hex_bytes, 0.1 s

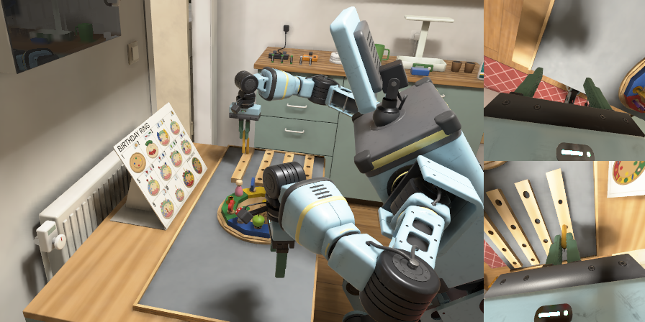R 28 628 1463, 0 100 0, -98 0 21, 10. L 102 631 754, 0 100 -1, -5 1 100, 80. Base. Camera 781, 1 45 89, 100 -3 0

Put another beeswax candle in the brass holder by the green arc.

9607E5786800800800FFF800800800800800800469800800800
